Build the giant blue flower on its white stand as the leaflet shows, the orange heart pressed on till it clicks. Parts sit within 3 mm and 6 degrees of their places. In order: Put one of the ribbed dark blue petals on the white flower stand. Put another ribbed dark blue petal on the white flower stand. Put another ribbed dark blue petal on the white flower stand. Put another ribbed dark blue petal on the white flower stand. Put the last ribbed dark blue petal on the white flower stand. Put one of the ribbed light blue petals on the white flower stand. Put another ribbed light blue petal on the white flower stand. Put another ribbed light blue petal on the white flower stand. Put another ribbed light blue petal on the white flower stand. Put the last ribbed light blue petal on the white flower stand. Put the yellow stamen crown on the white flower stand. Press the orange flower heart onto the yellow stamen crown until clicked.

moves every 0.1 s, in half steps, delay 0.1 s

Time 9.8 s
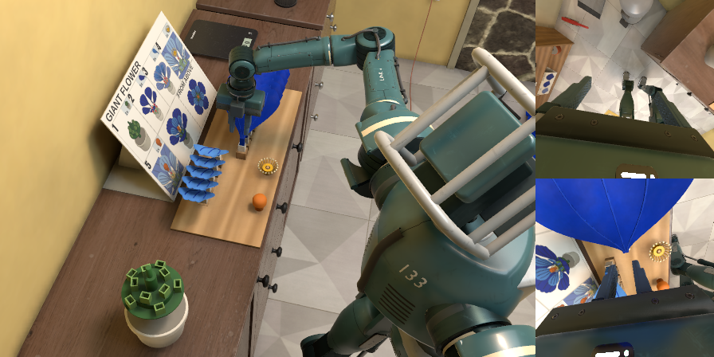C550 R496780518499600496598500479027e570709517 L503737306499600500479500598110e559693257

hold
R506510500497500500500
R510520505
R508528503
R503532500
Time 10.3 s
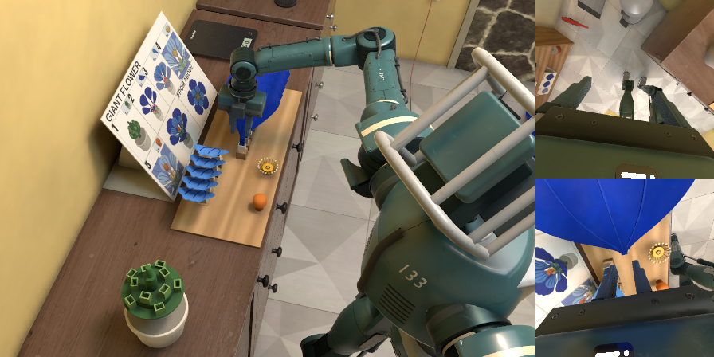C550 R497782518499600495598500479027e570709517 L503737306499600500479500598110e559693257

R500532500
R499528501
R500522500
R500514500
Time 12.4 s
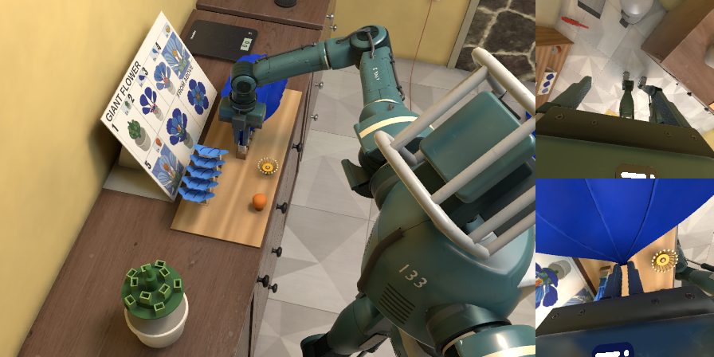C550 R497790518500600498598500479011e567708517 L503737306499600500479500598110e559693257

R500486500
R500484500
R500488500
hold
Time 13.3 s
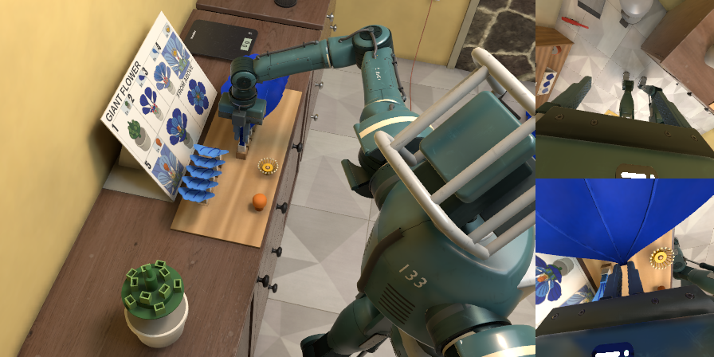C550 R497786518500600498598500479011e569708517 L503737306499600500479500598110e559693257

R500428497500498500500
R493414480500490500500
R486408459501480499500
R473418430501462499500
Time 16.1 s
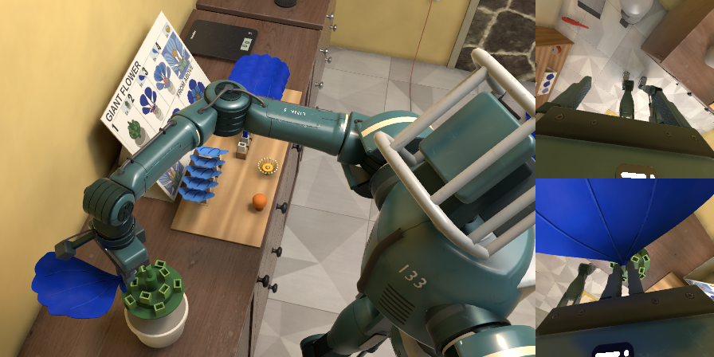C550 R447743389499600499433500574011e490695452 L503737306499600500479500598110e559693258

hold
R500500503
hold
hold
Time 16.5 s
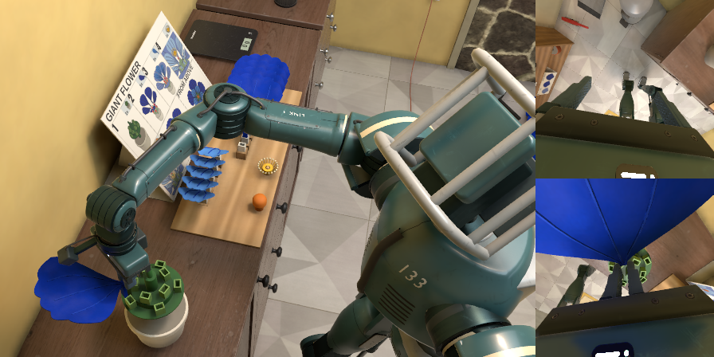C550 R447746389499600499433500574011e489696453 L503737306499600500479500598110e559693257

hold
R500502500
R503506503501502499500
R502510506
R502512506501500499500
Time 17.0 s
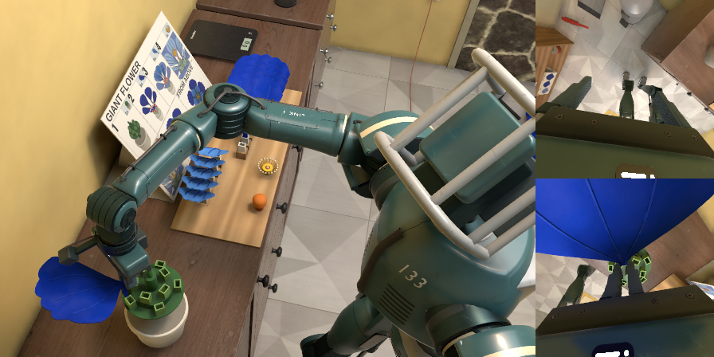C550 R448747390499600499434500575011e489697453 L503737306499600500479500598110e559693257

R504512504501500499500
R504510504503500497500
R503510503
R501512501
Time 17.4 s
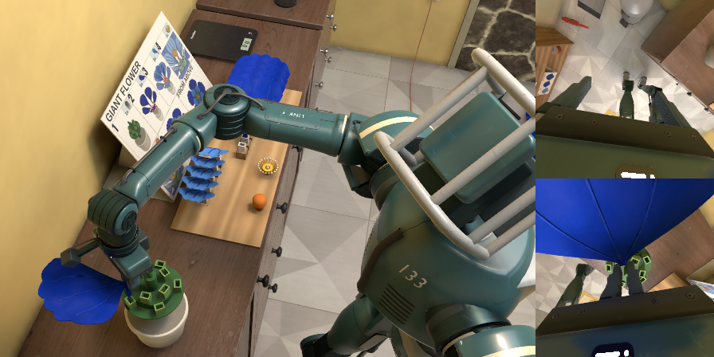C550 R448749391501600501434500575011e489698453 L503737306499600500479500598110e559693257

R500512500
R500510500
R500510500
R500512500e500496500
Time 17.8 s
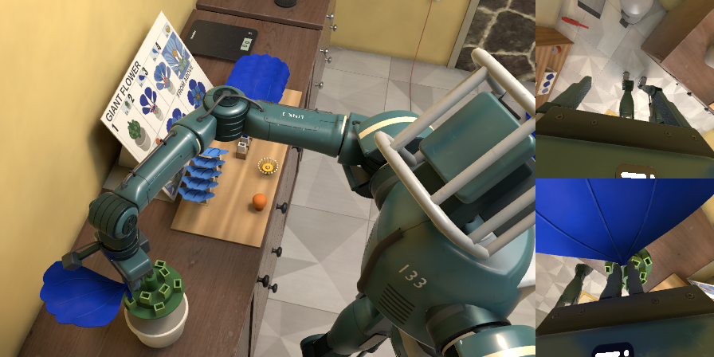C550 R448752391501600501434500575011e489699453 L503737306499600500479500598110e559693257

R500512500e500496500
R500510500e499502499
R500510500
R500510500
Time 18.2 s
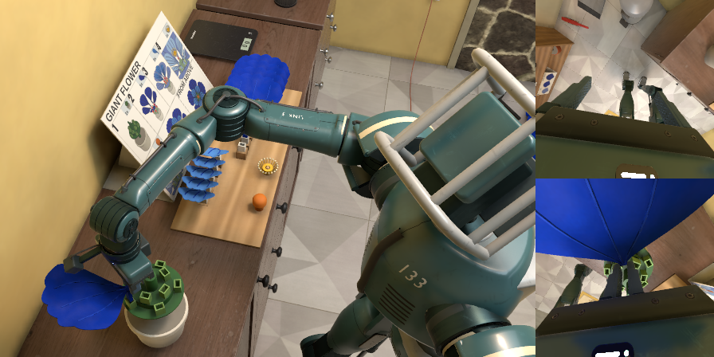C550 R448754391501600501434500575011e489699453 L503737306499600500479500598110e559693257

R500510500
R500510500
R500510500
R500510500
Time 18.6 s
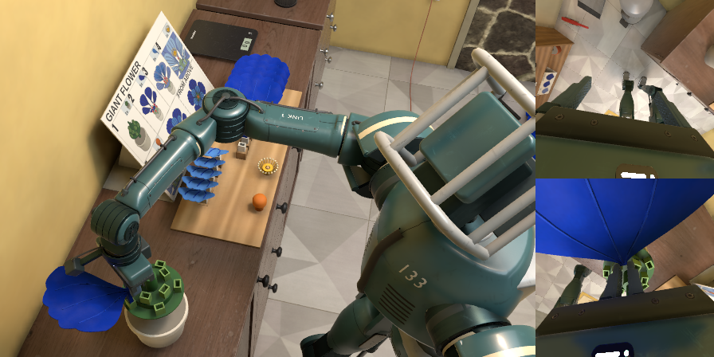C550 R448756391501600501434500575011e489700453 L503737306499600500479500598110e559693257

R500510500
R500510500
R500510500
R500510500500500500508
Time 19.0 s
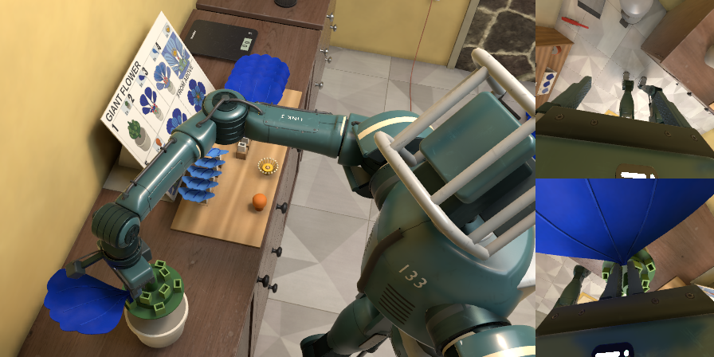C550 R448759391501600501434500575011e489701453 L503737306499600500479500598110e559693257

hold
hold
hold
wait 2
R500480500
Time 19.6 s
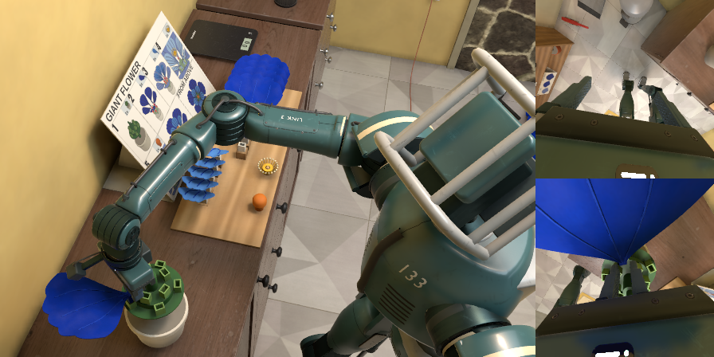C550 R449760391501600501434500575019e489702453 L503737306499600500479500598110e559693257

R499460499
R499438499
R503426503500502500507
R507412520500508500500
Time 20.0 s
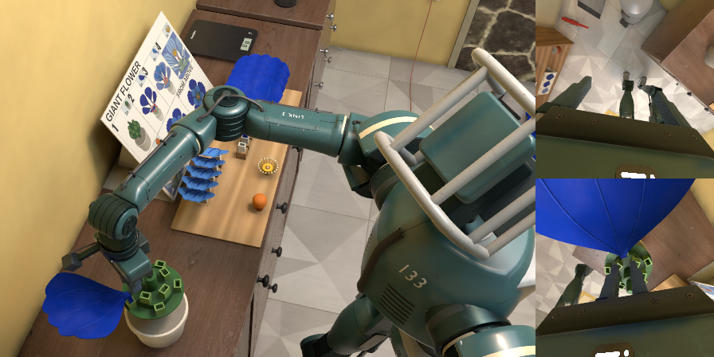C550 R448750391501600501434500575019e489699453 L503737306499600500479500598110e559693257

R514410543500516500500e513454536
R529436576501532499500e523466568
R539466604501548499500e536486601
R542490617500558497500e545504612
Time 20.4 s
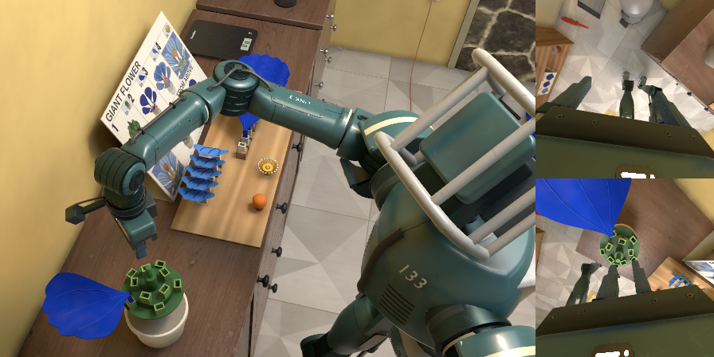C550 R453734403501600501449499586026e492691462 L503737306499600500479500598110e559693257

R544498619500562497500e553506605
R544502619500564497500
R545500620500566497500
R545502620500566497500
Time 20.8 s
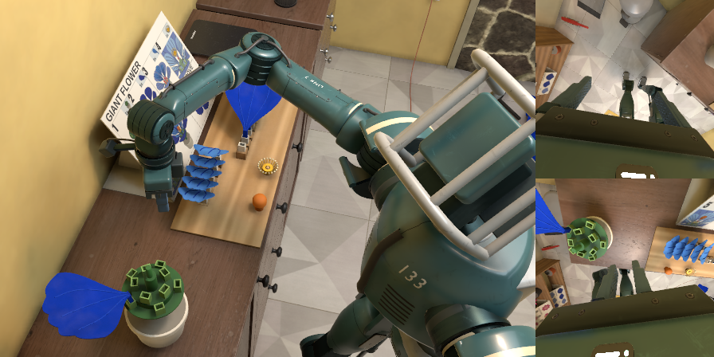C550 R462733429501600500492500600026e504692485 L503737306499600500479500598110e559693257

R545504620500566497500
R544508619500566497500
R544512619500564500500
R542524617500564500500
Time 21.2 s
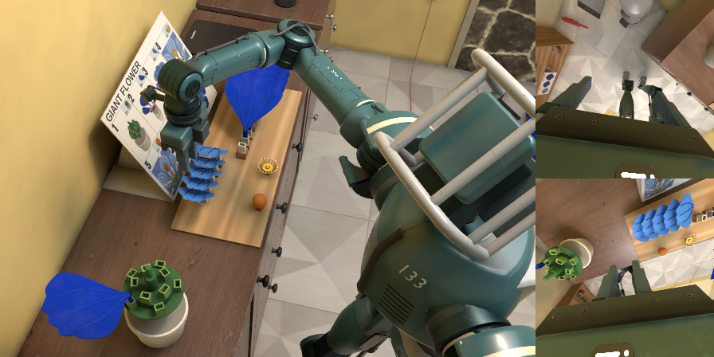C550 R472734454502600499541500591026e522697503 L503737306499600500479500598110e559693257

R542534617500566497500
R541540613500564497500
R540544612500564497500
R541548610499566499500
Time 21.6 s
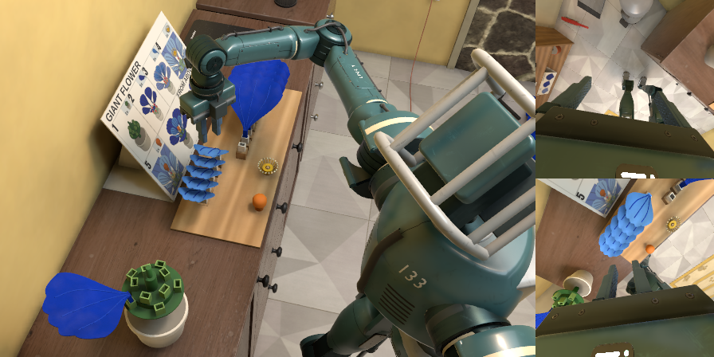C550 R481741479502600497579500562026e543703514 L503737306499600500479500598110e559693257

R540548612500564500500
R540546609500564500500e578522506
R540546612500564500500e569520503
R540550612500560500500e561516500
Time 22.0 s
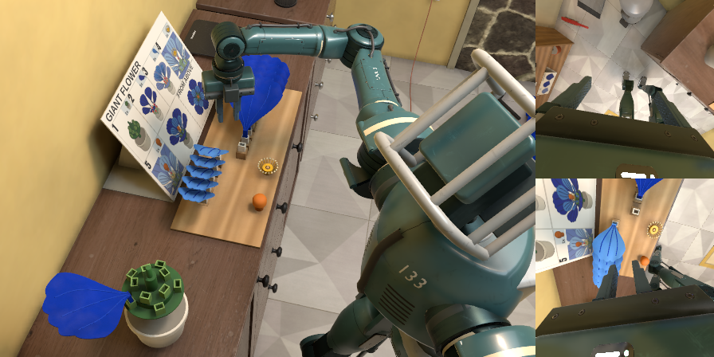C550 R490752503501600496599500517026e561707517 L503737306499600500479500598110e559693257

R540554606500554500500e551512498
R531566587500540500500e537512497
R523578565500524500500
R512582538503512500500
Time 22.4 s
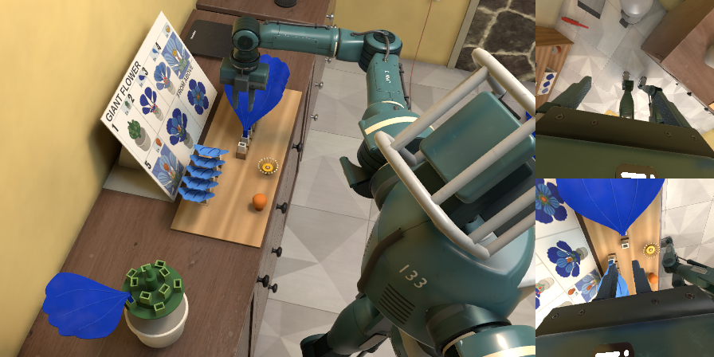C550 R498765523499600495598500482026e572711517 L503736306499600500479500598110e559693257

R505576514
R500560503
R500544500
R499522499
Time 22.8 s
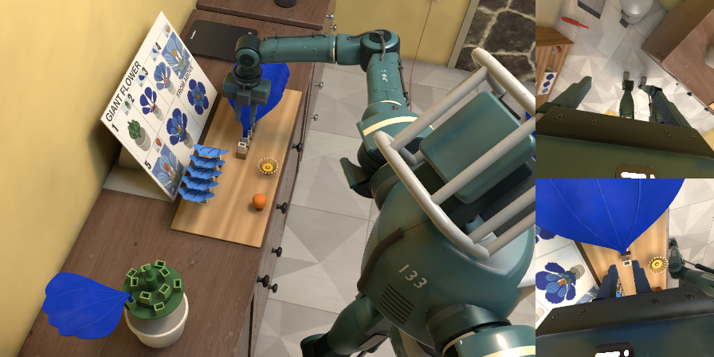C550 R499780527499600497598500478026e572710517 L503737306499600500479500598110e559693257

hold
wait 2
R500500500
R500510500497500500500
R499526499
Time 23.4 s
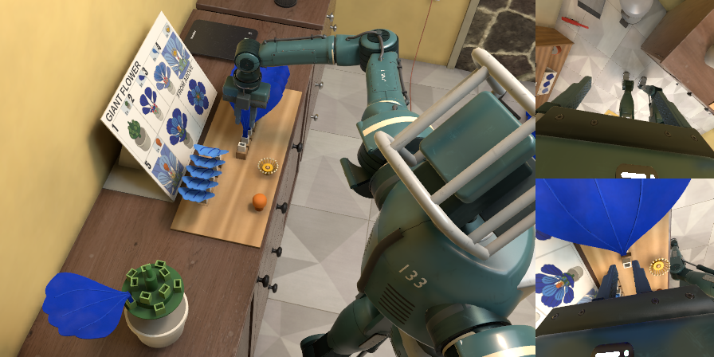C550 R499782527499600497598500479026e572710517 L503737306499600500479500598110e559693257

R497538497
R499538499
R500532500e487506501
R500522500e494508500
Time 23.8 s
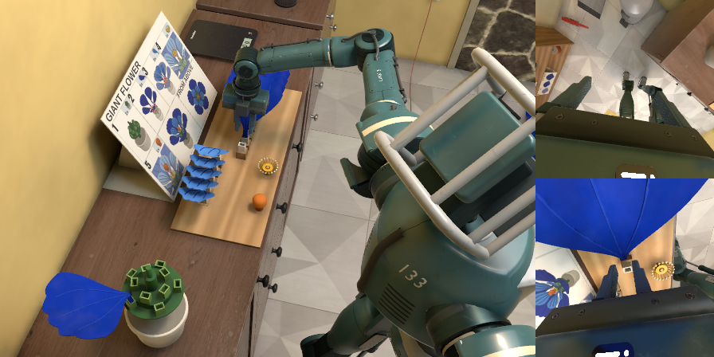C550 R499789526499600495598500479026e569710517 L503737306499600500479500598110e559693257

R500512500
R500504500
hold
R500500500500500500496
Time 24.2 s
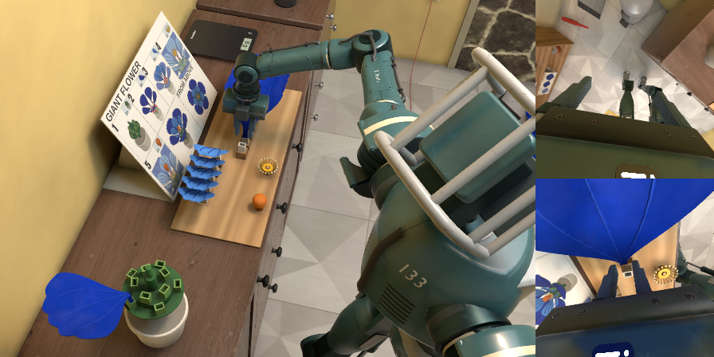C550 R499792526499600495598500479026e569711517 L503737306499600500479500598110e559693257

hold
R500500500500500500496
hold
R500500500500500500496
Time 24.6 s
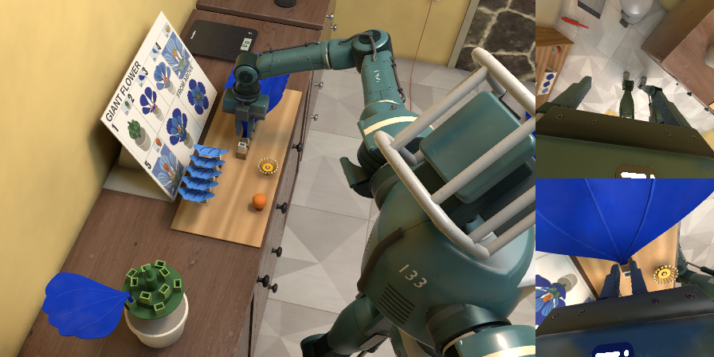C550 R499792526499600495598500479018e569711517 L503737306499600500479500598110e559693257

hold
R500500500500500500496
hold
R500500500500500500497
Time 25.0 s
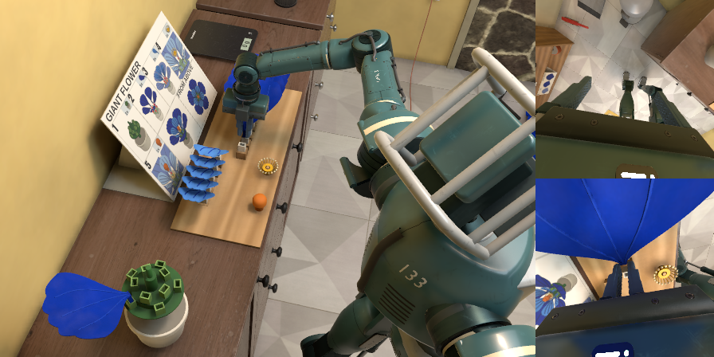C550 R499792526499600495598500479012e569711517 L503737306499600500479500598110e559693257

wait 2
R500500497504500499500
R500500497509500498500
R499496499
R499490499
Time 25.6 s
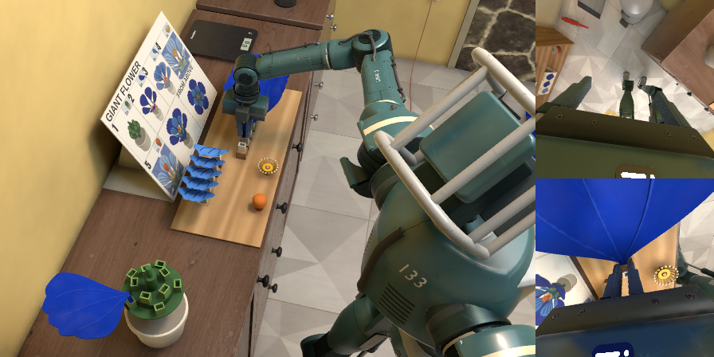C550 R499792526500600499598500479011e569710517 L503737306499600500479500598110e559693257

R500486500
R500484500
R500488500
hold
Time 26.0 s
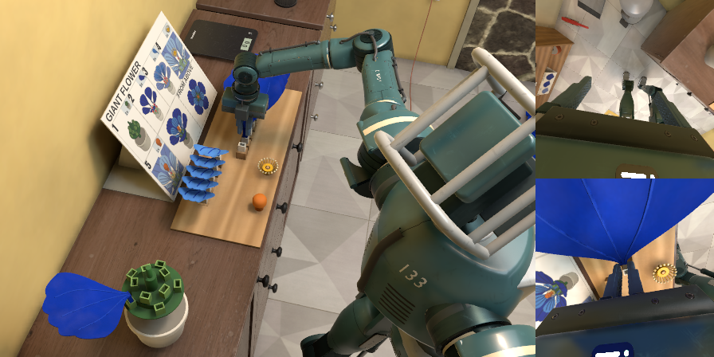C550 R499789526500600499598500479011e569710517 L503737306499600500479500598110e559693257

hold
hold
R500484500
R500464500
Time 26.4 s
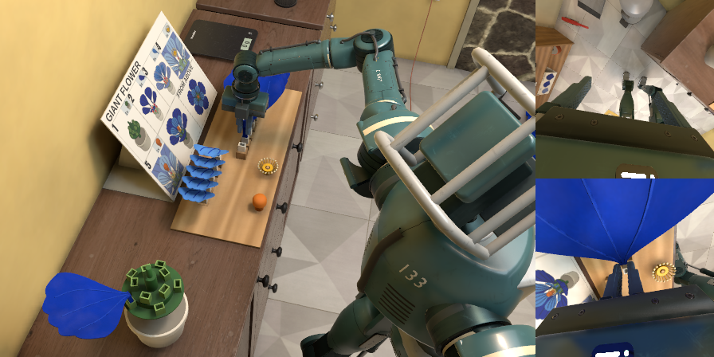C550 R499788526500600499598500479011e569710517 L503737306499600500479500598110e559693257

R501444499
R500428497500498500500
R497412484500490500500e510502499
R489406464500478500500e500504500
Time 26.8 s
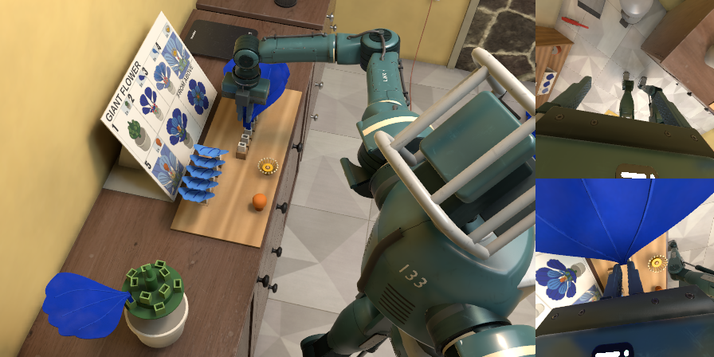C550 R499775526500600499598500480011e572710517 L503737306499600500479500598110e559693257

R481410436501454499500e483496502
R476422412501434499500e470494502
R472432399501418499500e457490503
R470438396501410499500e448490501
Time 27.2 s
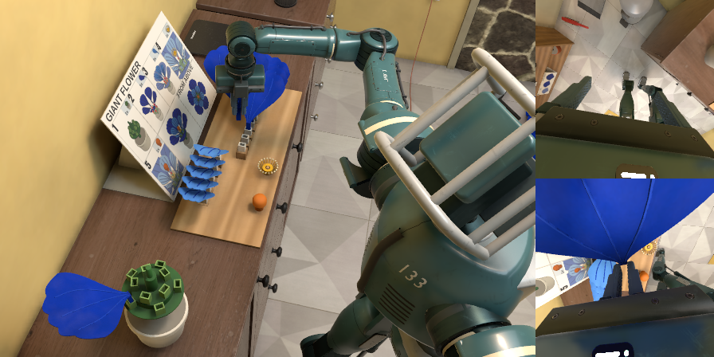C550 R494756511500600500598500518011e570710517 L503737306499600500479500598110e559693258

R471442395500408497500e435488499
R468442395500408500500
R470444396500408500500
R471442395500406500500
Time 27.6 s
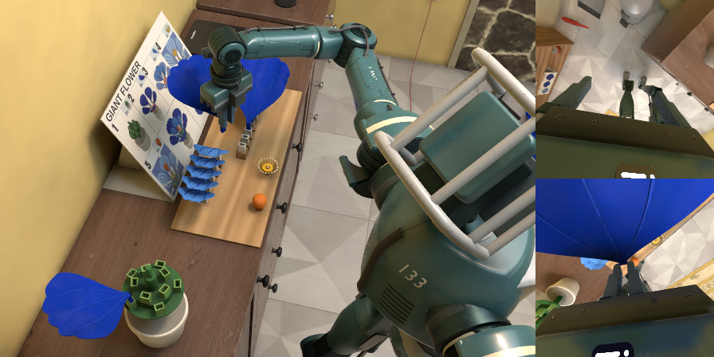C550 R488744488500600501564499577011e557707517 L503737306499600500479500598110e559693258

R471444398500410500500
R471442395499408501500
R471444395499410501500
R468448392500408500500e411462456
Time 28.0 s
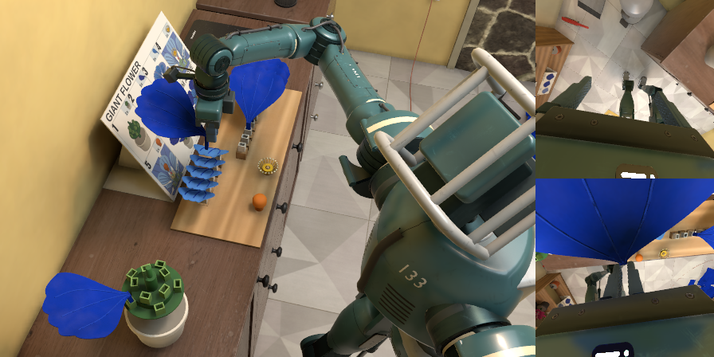C550 R481731466499600501501500600011e539701512 L503737306499600500479500598110e559693257

R467460390500410500500e414460448
R467470387499410501500e419464441
R468484385499408501500e422468433
R468492382499408501500
